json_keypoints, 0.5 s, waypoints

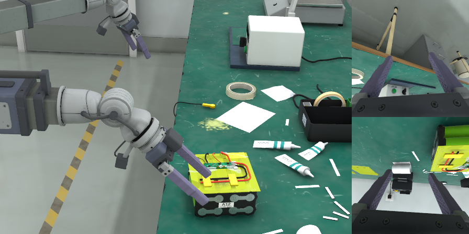R 479 -577 888, 49 -53 -69, 73 68 0, 80. L 875 160 841, 45 -4 -89, 9 100 0, 80. Camera -119 -1177 1525, 57 66 -49, 76 -65 1
{"right": {"points": [419.9, -513.2, 971.2, 441.9, -610.8, 888.2, 515.2, -542.9, 887.9]}, "left": {"points": [820.9, 165.1, 948.0, 879.9, 210.0, 841.2, 870.7, 110.5, 841.1]}}

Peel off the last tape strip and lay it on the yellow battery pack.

{"done": true}
